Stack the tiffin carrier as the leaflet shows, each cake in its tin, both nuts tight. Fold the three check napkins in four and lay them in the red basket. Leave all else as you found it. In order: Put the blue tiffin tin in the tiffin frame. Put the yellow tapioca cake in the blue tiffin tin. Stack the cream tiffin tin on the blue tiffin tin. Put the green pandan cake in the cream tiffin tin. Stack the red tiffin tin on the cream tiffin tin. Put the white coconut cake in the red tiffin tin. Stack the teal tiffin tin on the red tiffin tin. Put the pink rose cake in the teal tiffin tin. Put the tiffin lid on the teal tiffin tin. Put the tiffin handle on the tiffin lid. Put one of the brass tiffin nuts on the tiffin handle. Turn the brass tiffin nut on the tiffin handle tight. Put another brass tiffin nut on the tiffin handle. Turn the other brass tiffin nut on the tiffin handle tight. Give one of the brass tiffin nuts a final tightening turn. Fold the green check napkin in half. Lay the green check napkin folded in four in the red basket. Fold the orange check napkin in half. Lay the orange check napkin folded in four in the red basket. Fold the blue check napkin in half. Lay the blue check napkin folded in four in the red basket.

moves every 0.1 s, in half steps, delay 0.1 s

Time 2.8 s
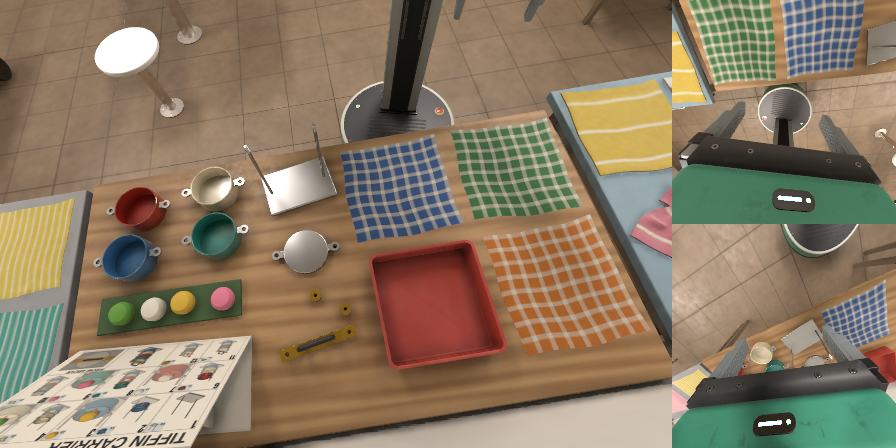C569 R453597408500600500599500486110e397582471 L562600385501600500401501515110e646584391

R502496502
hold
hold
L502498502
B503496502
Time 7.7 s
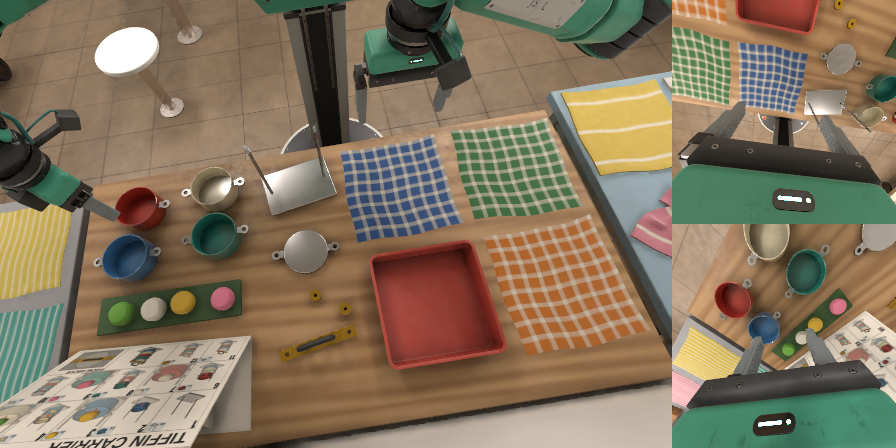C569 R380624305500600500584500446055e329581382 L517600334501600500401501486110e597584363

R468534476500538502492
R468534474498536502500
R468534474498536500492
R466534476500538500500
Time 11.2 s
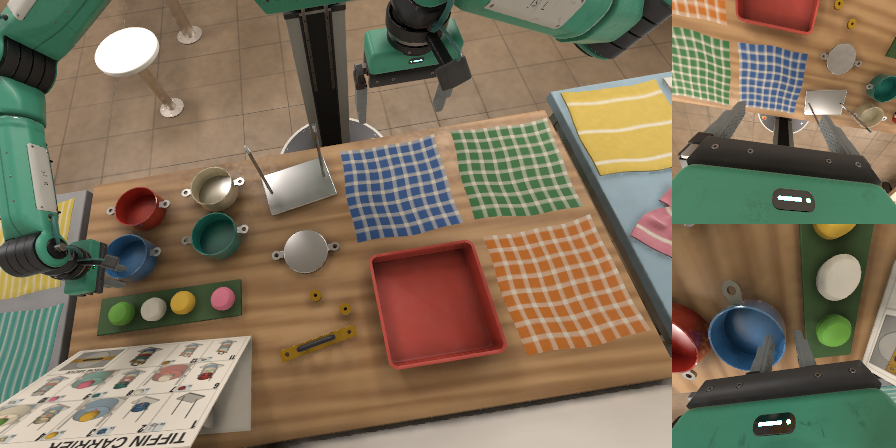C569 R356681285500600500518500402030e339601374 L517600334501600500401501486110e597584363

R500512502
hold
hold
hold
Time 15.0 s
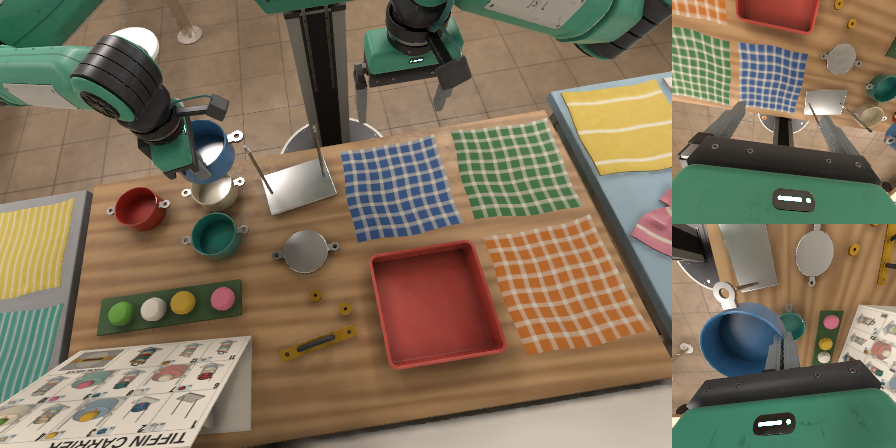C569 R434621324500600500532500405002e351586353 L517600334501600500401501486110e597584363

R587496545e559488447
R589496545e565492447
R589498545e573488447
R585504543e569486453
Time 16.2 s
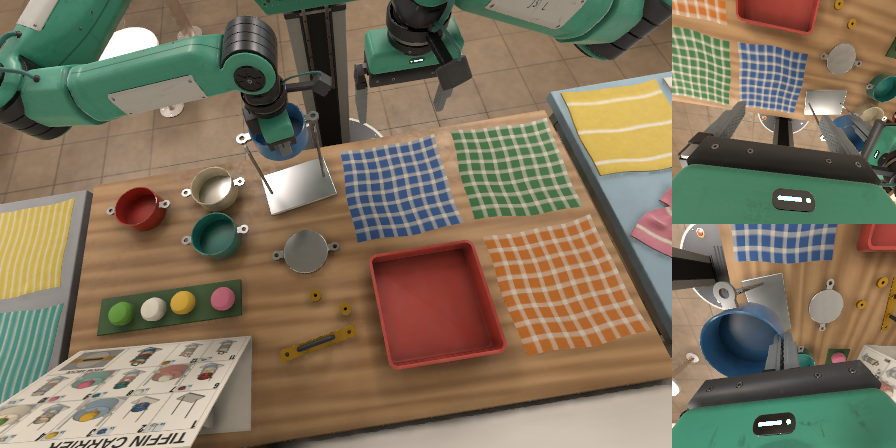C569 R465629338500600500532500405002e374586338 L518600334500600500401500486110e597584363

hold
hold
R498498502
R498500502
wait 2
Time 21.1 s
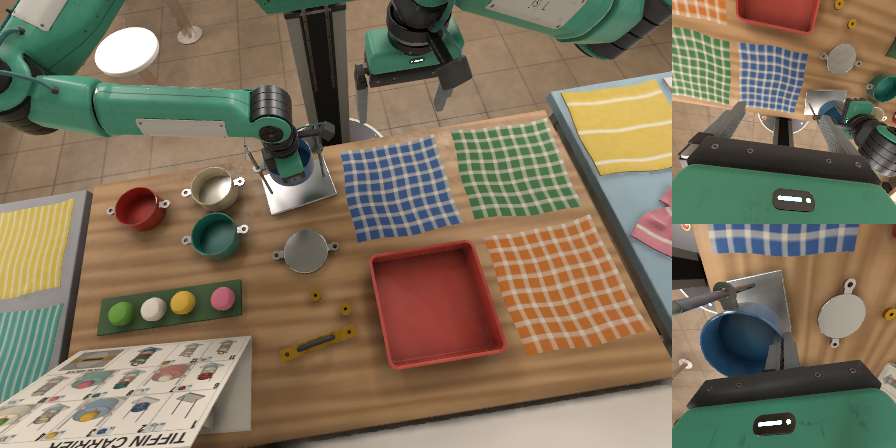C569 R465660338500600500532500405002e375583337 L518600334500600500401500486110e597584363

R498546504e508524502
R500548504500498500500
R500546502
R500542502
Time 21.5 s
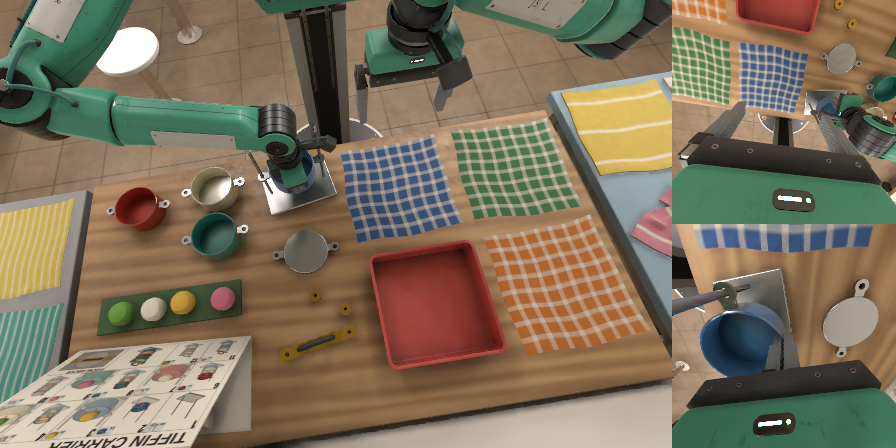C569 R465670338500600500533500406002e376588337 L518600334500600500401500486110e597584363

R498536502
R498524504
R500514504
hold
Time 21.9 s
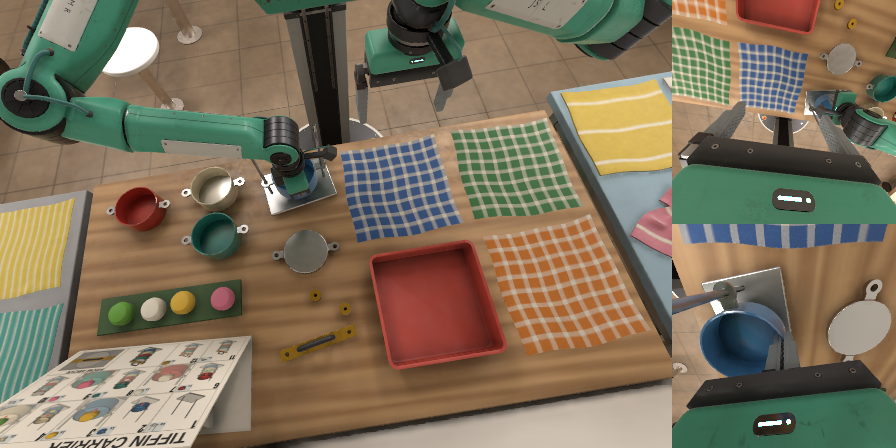C569 R464677338500600500532500405002e377592338 L518600334500600500401500486110e597584363

R500500502
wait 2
R500498502
R500502502
R498506502
R498508502
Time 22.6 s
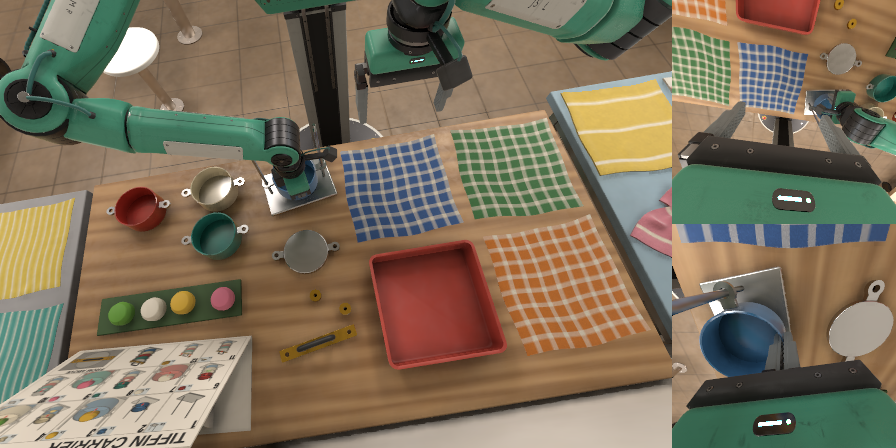C569 R464677338500600500533500405002e377593338 L518600334500600500401500486110e597584363

R500508502
R500508504
R500506504
R500506504
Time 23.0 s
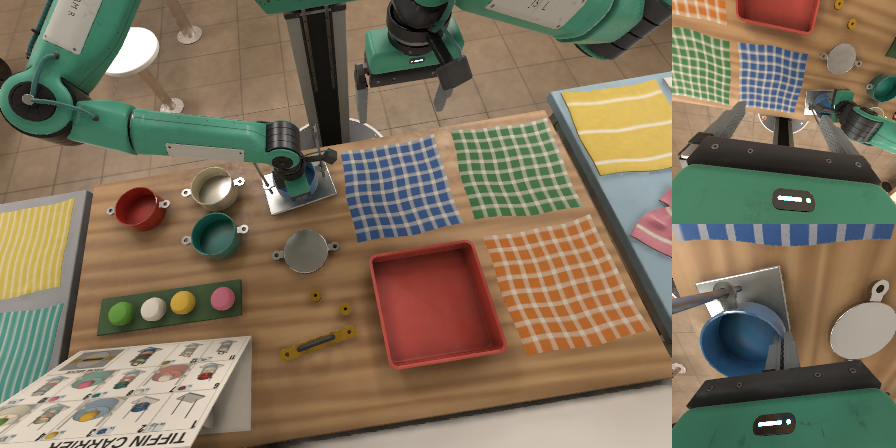C569 R464680338500600500533500405002e377594338 L518600334500600500401500486110e597584363

R500506502
R500506502
R498504502
R498504502
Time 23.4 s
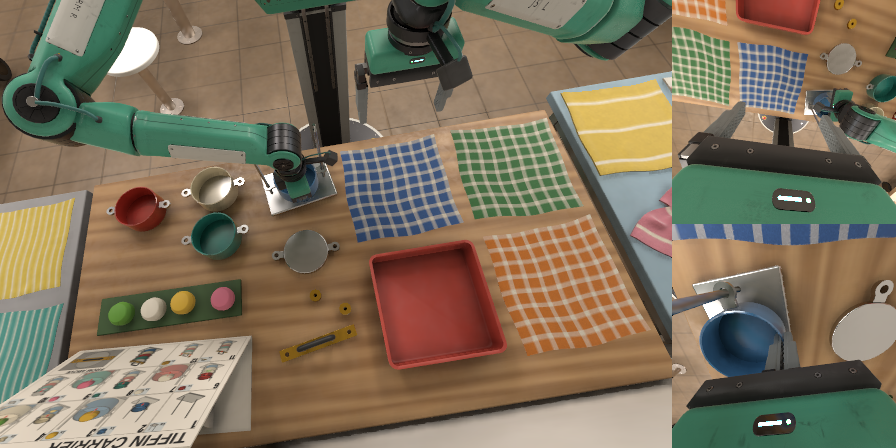C569 R464681338500600500532500405002e378595338 L518600334500600500401500486110e597584363

R498504502
R500498502
hold
hold
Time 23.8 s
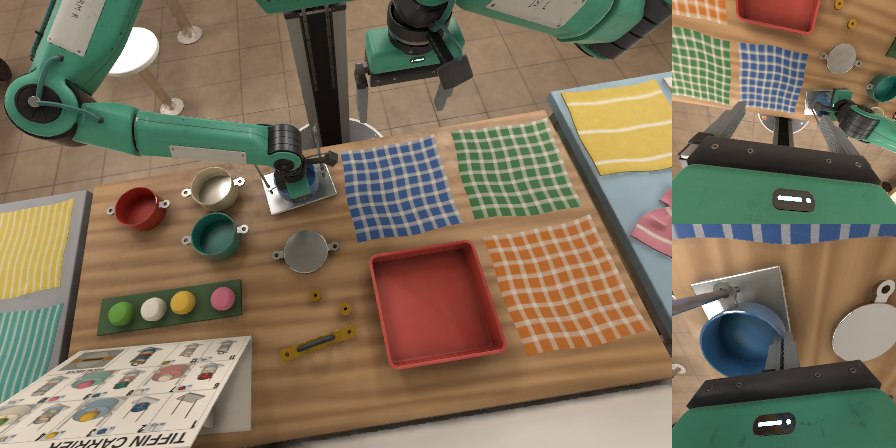C569 R464681338500600500533500405002e378595338 L518600334500600500401500486110e597584363

hold
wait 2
R498498502500500500520
hold
hold
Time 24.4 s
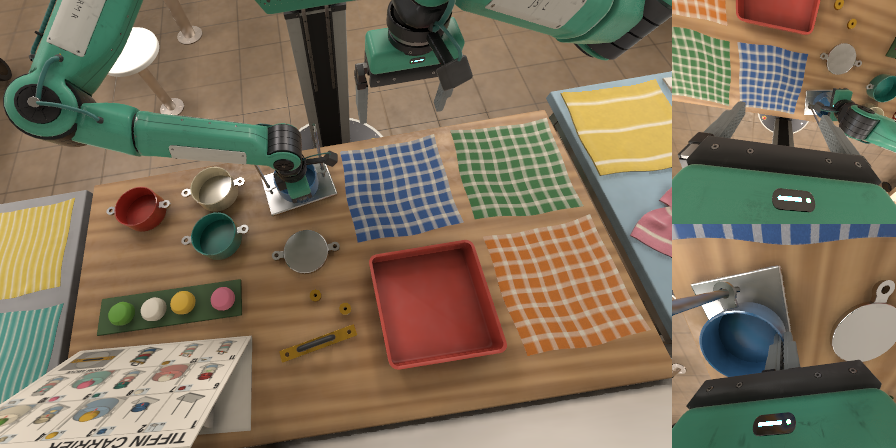C569 R464681338500600500532500405015e378595338 L518600334500600500401500486110e597584363

hold
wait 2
R502484502
R502468502
R502442496
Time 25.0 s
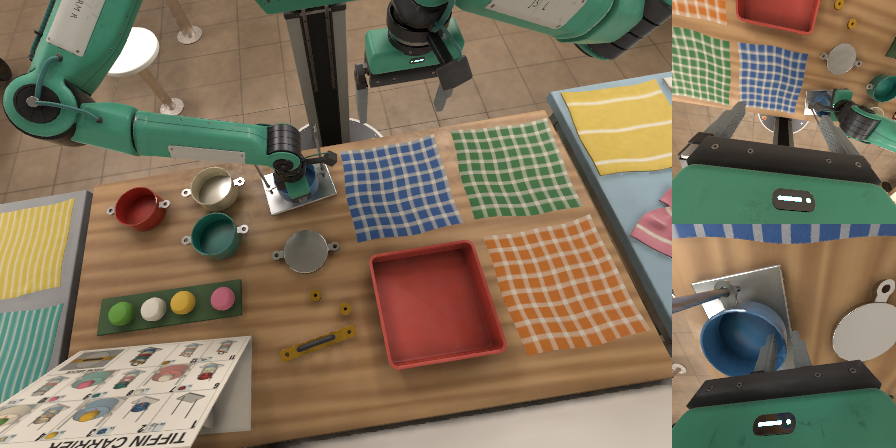C569 R464679338500600500533500405022e377593338 L518600334500600500401500486110e597584363

R504426484
R509434454
R509458428
R485480418
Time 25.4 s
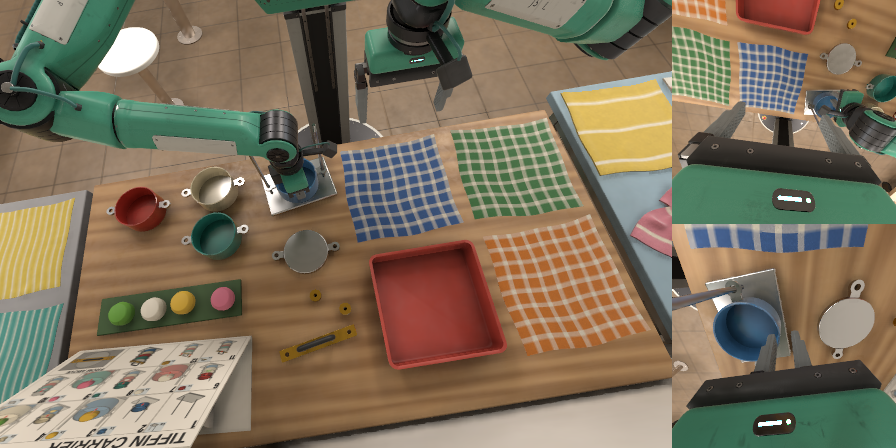C569 R466667332500600500533500405022e377586336 L518599334500600500401500486110e597584363

R453490421500502500508
R429498433498504500500
R417500439498506500518e450482523
R415500443498508500500
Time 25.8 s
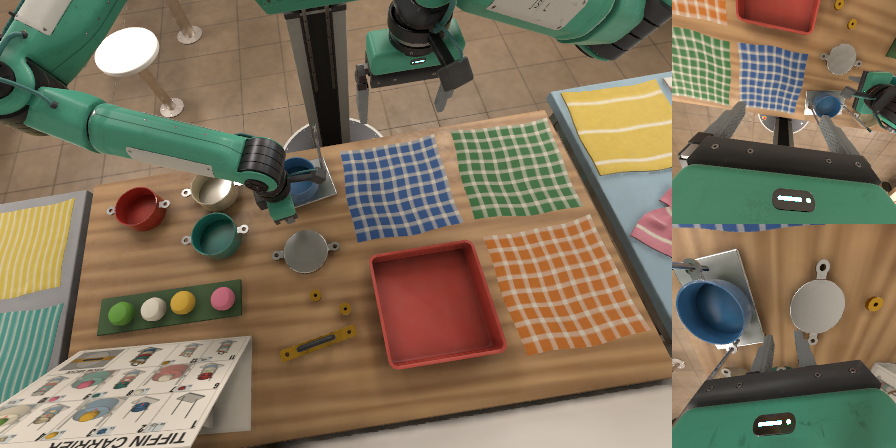C569 R453666315500600500530500405040e369583340 L518600334500600500401500486110e597584363

R417500445500508500509
R417500445500508502500
R417500443500508502510
R417500443500508500500
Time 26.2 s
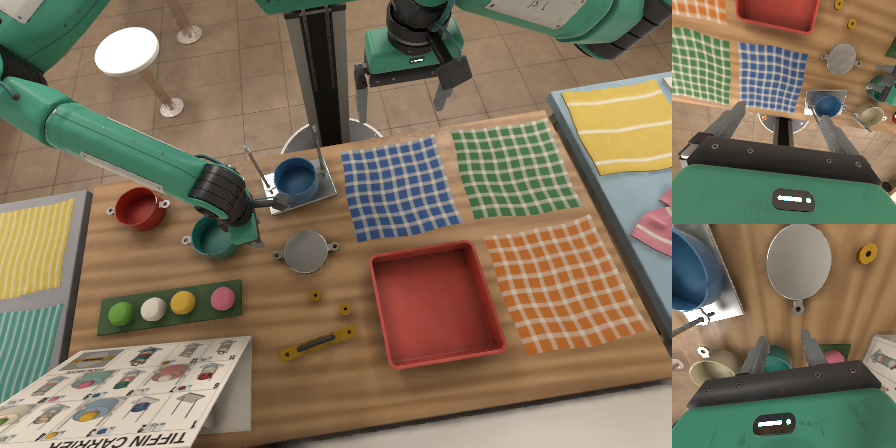C569 R438666304500600500525500403058e360581345 L518600334500600500401500486110e597584363

R415500443498508500510
R417500445498508500500
R417500445498508502507
R417500445500508502500e490496508
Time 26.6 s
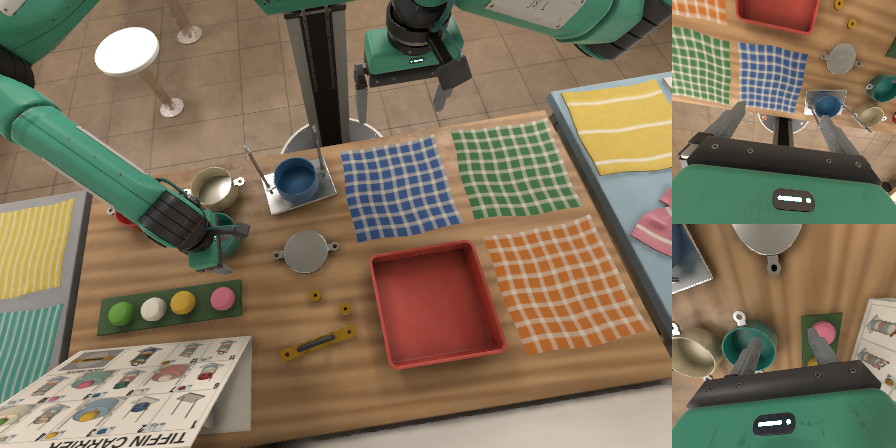C569 R421666292500600500520500402076e354580350 L517600334500600500401500486110e597584363

R419500445500506500500e494494504
R421506443
R423516445498502502500
R433524451
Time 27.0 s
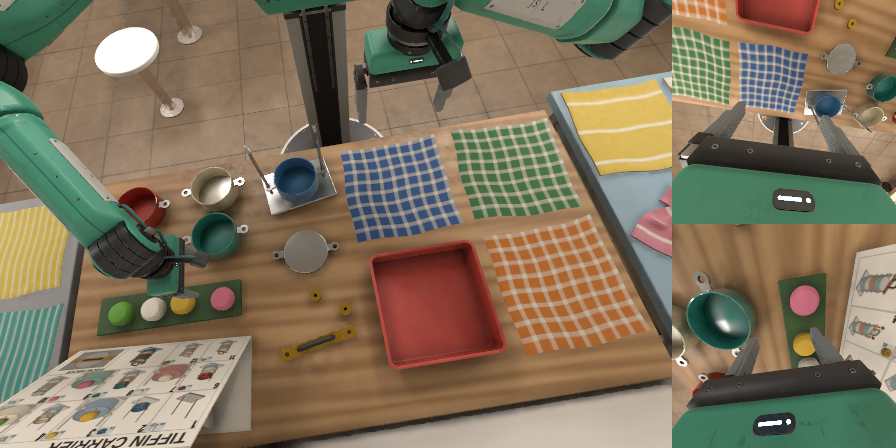C569 R404668280500600500516500401076e353580350 L518600334500600500401501486110e597584363

R447528459
R466526472
R480518484
R492506494
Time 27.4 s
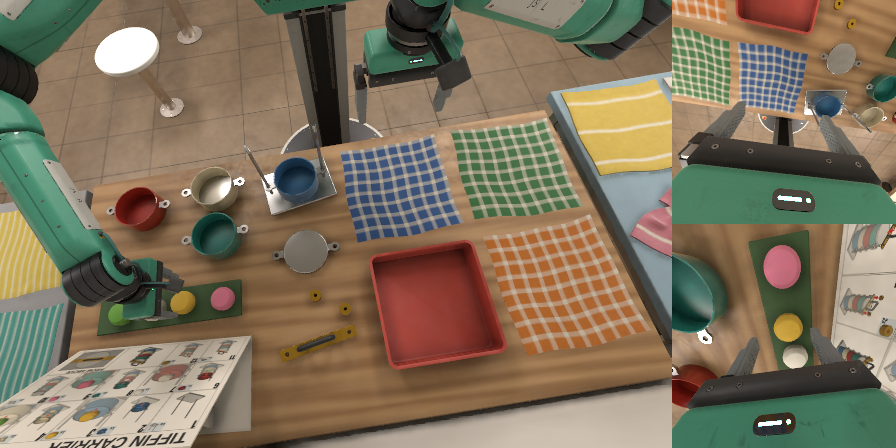C569 R394674272500600500516500401076e355583349 L517600334501600500401501486110e597584363

hold
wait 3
R502496502
R504496502
hold
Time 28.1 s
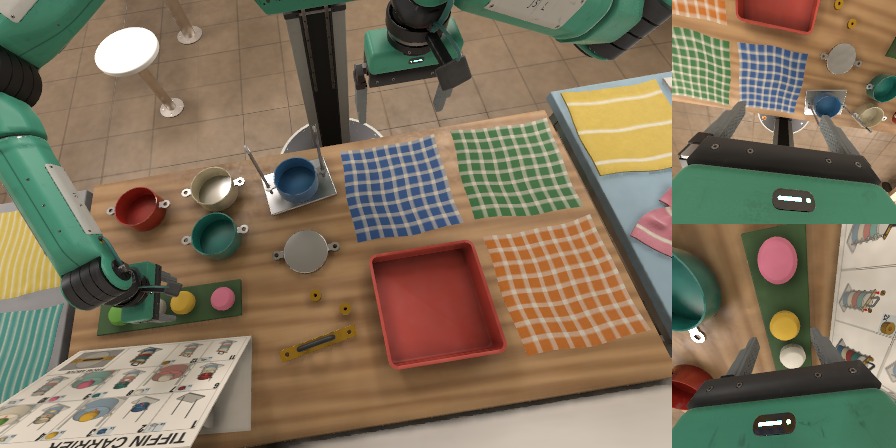C569 R393674271499600500516500401076e355584349 L517600334501600500401501486110e597584363

hold
hold
R500502502
R500510502
R498524502
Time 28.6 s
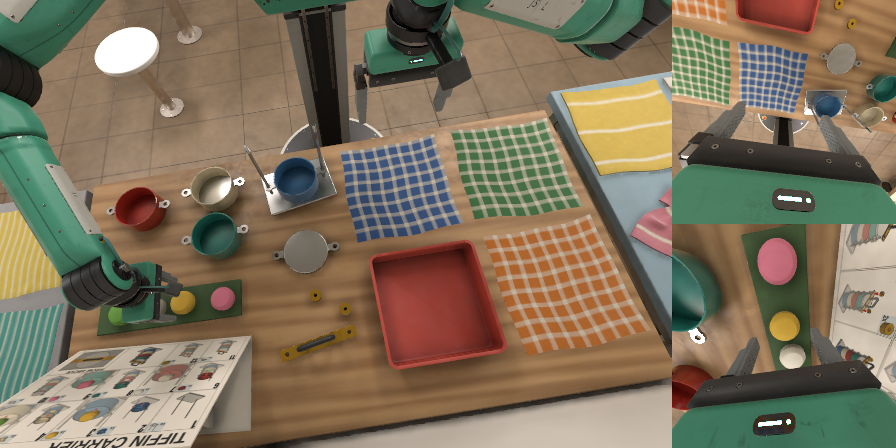C569 R393675271499600500516500401076e356584349 L517600334501600500401501486110e597584363

R498534500500500498500
R498538502
R498538502
R498536502
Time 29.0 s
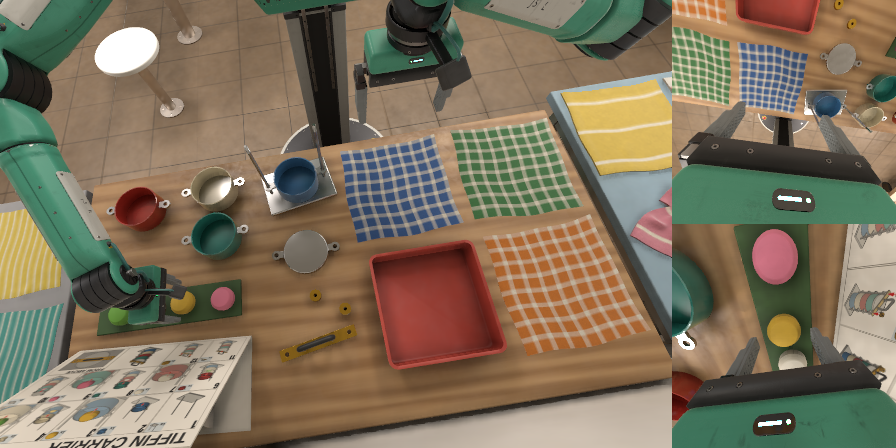C569 R393682271500600500516500401076e358588348 L517600334501600500401501486110e597584363

R500532502
R502522502
R502512502
hold
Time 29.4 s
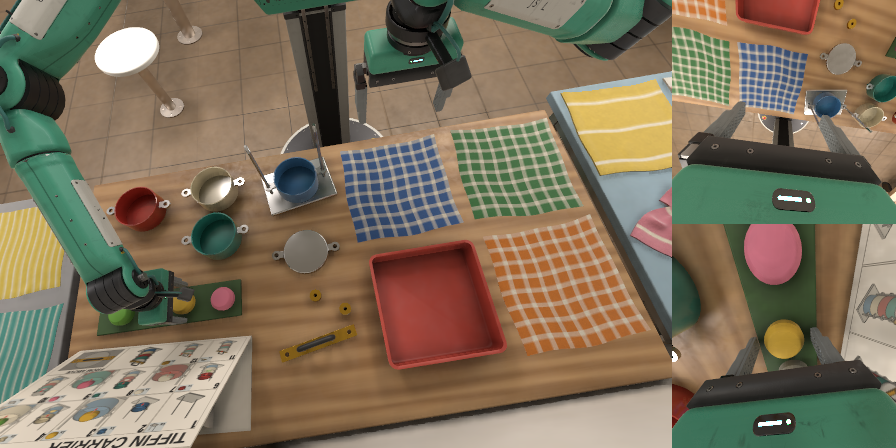C569 R392689271501600500516500401076e360591348 L517600334501600500401501486110e597584363

hold
hold
hold
R500500504500500500497
hold
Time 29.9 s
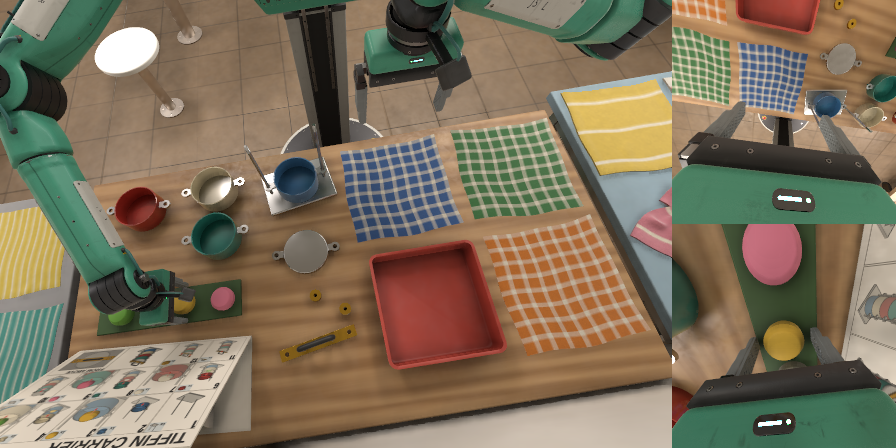C569 R392689271500600500516500401073e360591348 L517600334500600500401501486110e597584363

R500500504500500500497
hold
R502500502500500500497
hold
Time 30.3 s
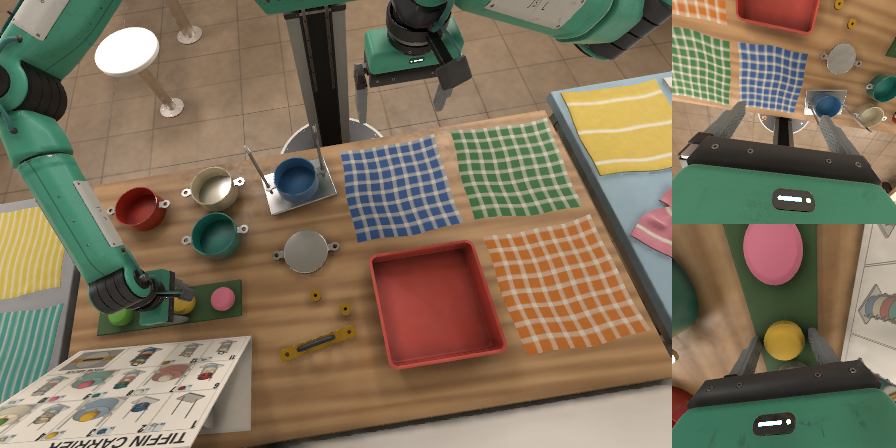C569 R392689271500600500516500401067e360591348 L518600334500600500401501486110e597584363

R502500502500500500497
hold
R500500504500500500497
hold
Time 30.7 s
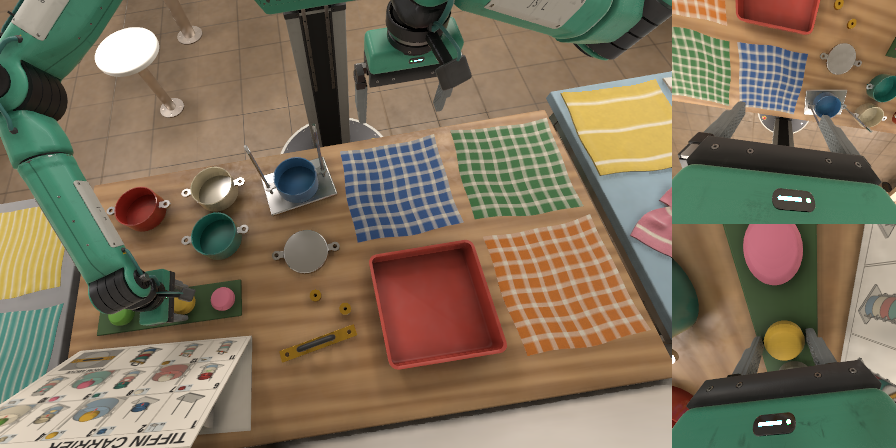C569 R392689271500600500516500401061e360591348 L517600334500600500401501486110e597584363

R500500502500500500497
hold
R502500502500500500497
hold
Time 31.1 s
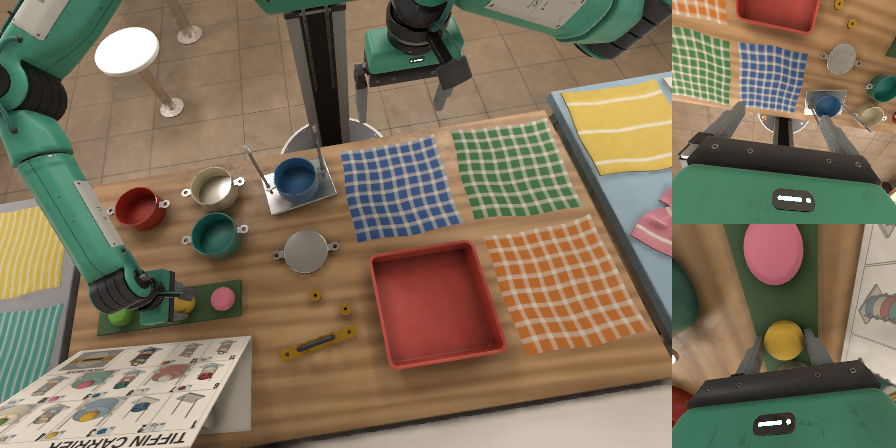C569 R392689271500600500516500401055e360591348 L518600334500600500401501486110e597584363

R502500502500500500497
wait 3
R500486502
R502468504
R506440506
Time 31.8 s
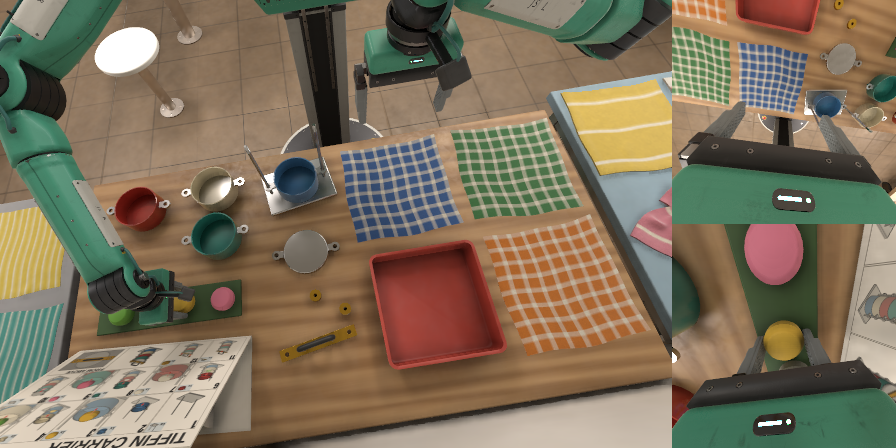C569 R392687271500600500516500401055e359590348 L517600334501600500401501486110e597584363

R516420510
R532416522e482458504
R552428535e490462498
R569448545500504500500
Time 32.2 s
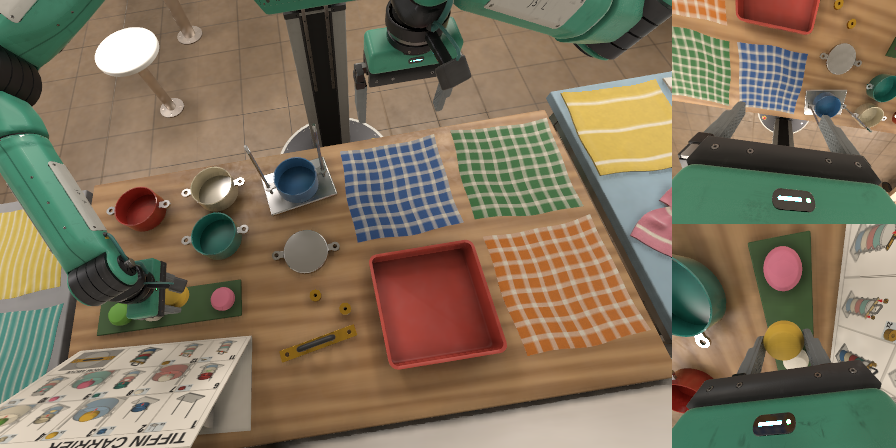C569 R398671275500600500516500401055e354582350 L517599334501600500401501486110e597584363

R579462551502508500500
R581472555502514500500
R583472555500520500500
R581472555500524500500
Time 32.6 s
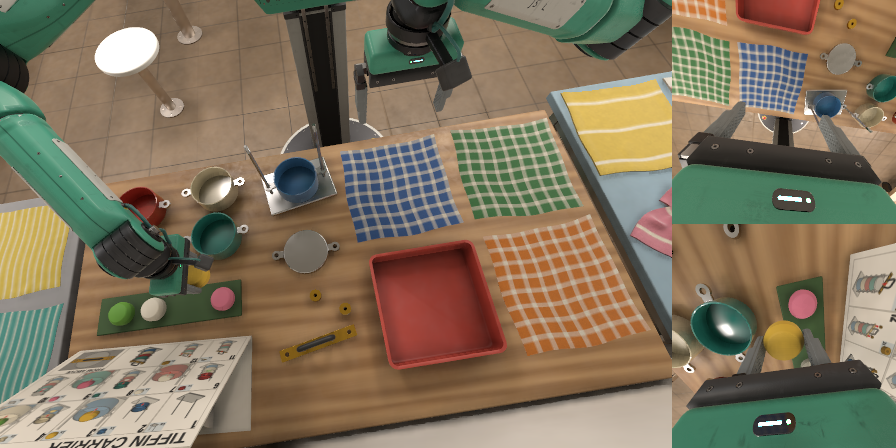C569 R414665286500600500506500400055e354579349 L517600334501600500401501486110e597584363

R583472555500524500500
R581472553502524500500
R583472553502524500500
R581472553500524500500e532494476
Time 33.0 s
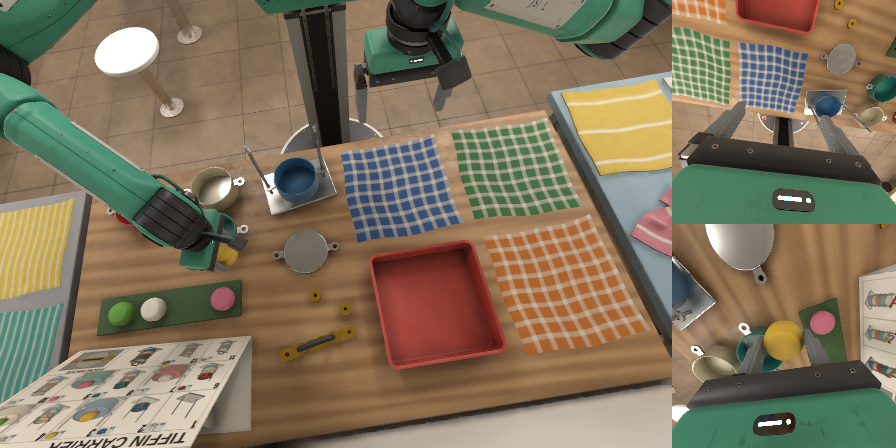C569 R431660296500600500489500401055e357578346 L517600334501600500401501486110e597584363

R581472555500524500500e536492474
R581472555500524500500
R581474557500524500500
R579474559500520500500
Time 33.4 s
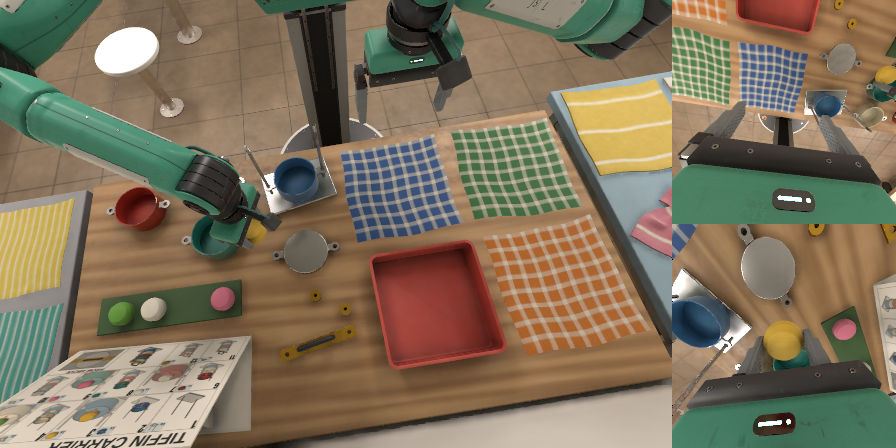C569 R448654308499600500472500404055e364577341 L518600334500600500401501486110e597584363

R575474561500516500500
R565476571500510498500
R555478581502506498500
R535482592502502500500e524494488
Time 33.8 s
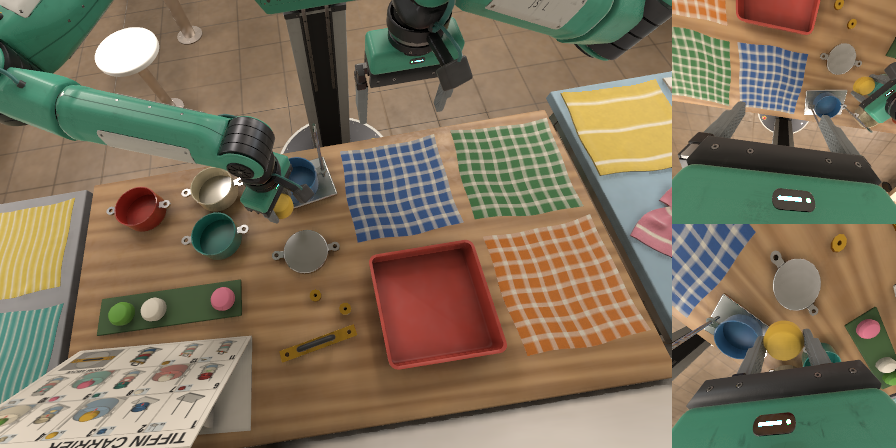C569 R461650321500600500464500407055e372578337 L518600334500600500401500486110e597584363

R519486596e512498494
R499492598e498502502
R487498598
R481504586
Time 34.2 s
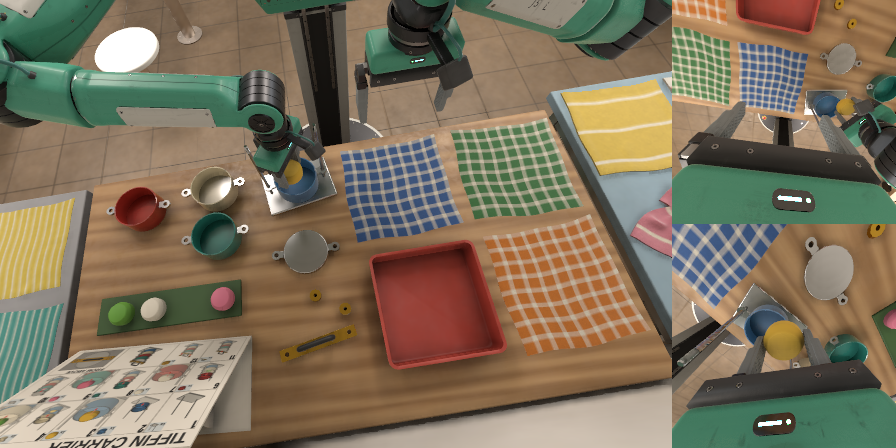C569 R462648343500600500464500407055e372578337 L518600334500600500401500486110e597584363

R483510574
R491514548
R496518524
R500512508
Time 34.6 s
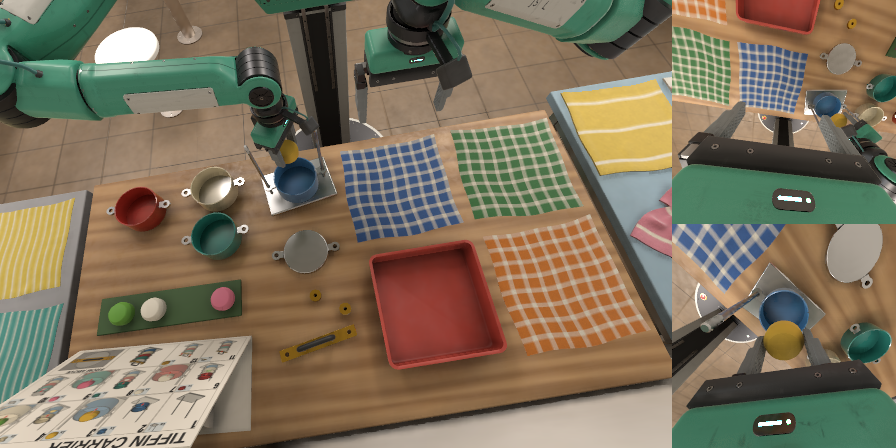C569 R460651352500600500464500407055e370581339 L518600334500600500401500486110e597584363

hold
hold
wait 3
R498500502
hold
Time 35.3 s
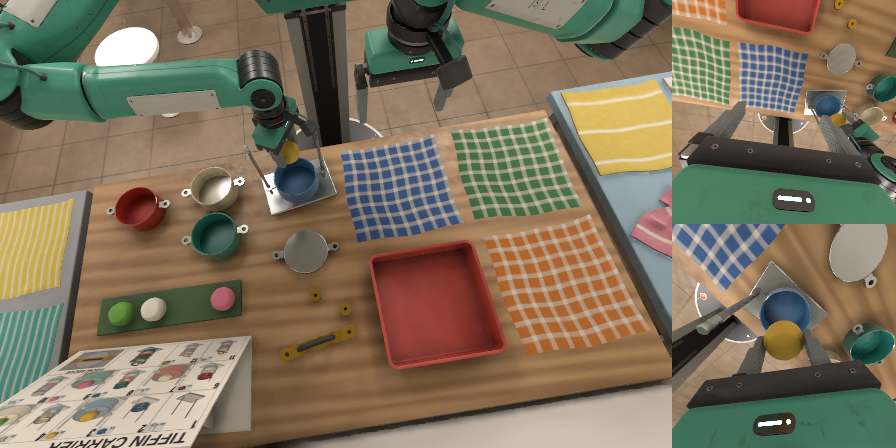C569 R460652352500600500464500407055e370581339 L518600334500600500401500486110e597584363

hold
hold
Re504480494
Re512458488
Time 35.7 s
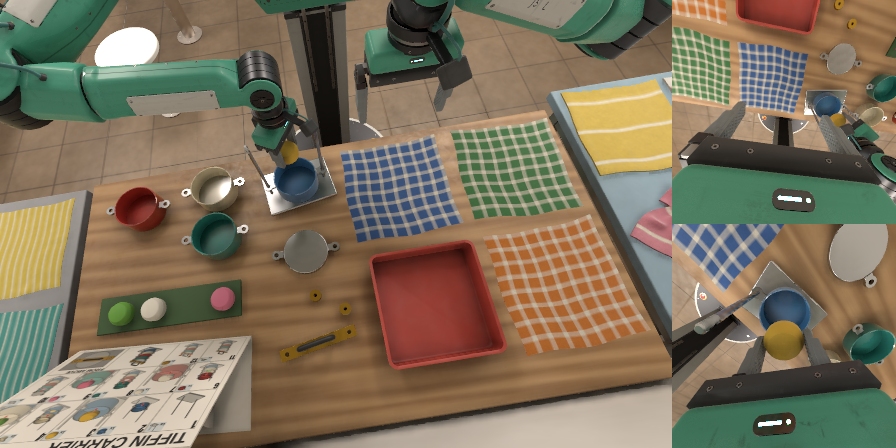C569 R460652352500600500464500407055e370580338 L518600334500600500401500486110e597584363

Re520440484
Re520432484
Re526426484 Le500500500
Re530424486
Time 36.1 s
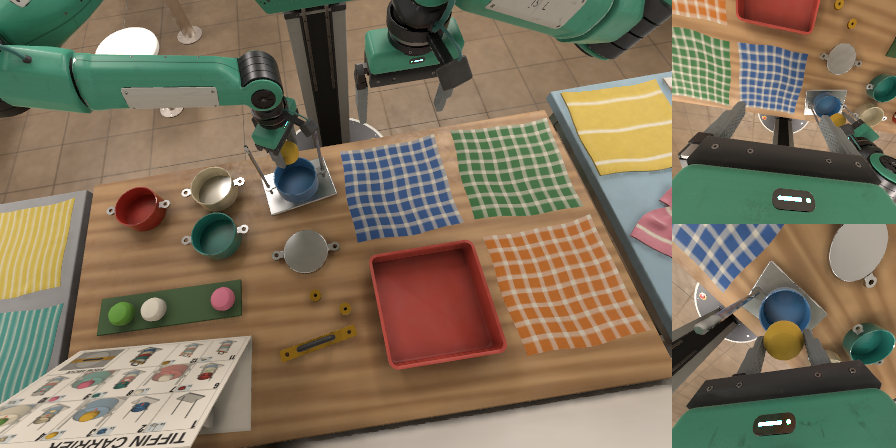C569 R460652352500600500464500407055e375567335 L518599334500600500401500486110e597584363

Re532426488
R500496500e532434492
Re520460496
hold
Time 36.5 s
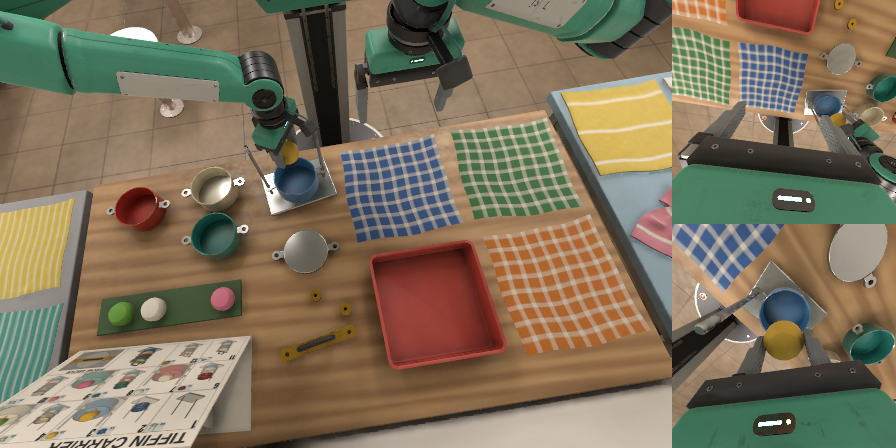C569 R460652352500600500463500407055e381554333 L518600334500600500401500486110e597584363

hold
hold
hold
R500506502
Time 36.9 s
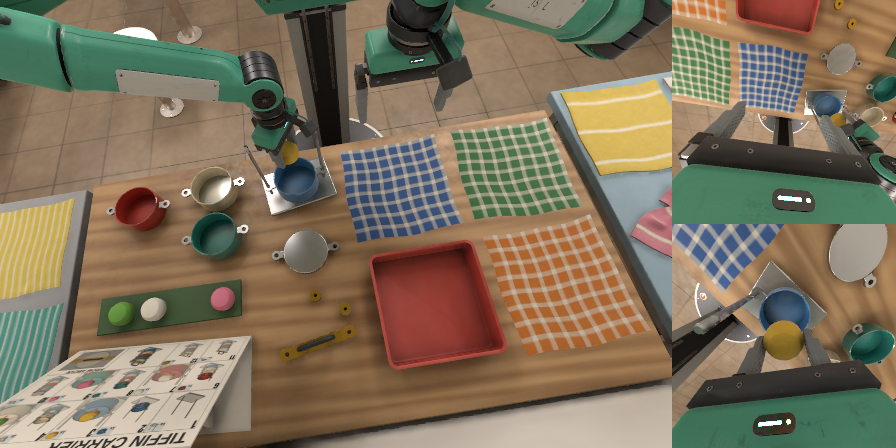C569 R460652352500600501464501407055e381554333 L518600334500600500401500486110e597584363

R500518502
R500536504
R498552502
R498560502498500500500e512542492
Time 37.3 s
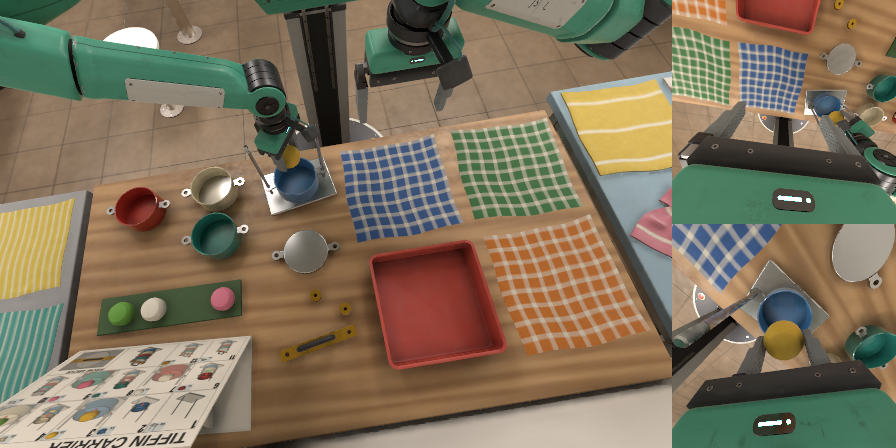C569 R460659352500600501464501407055e382559332 L518600334500600500401500486110e597584363

R500562502e516542492
R500564504e510552496 Le500500500
R500564504e494574504
R500558502
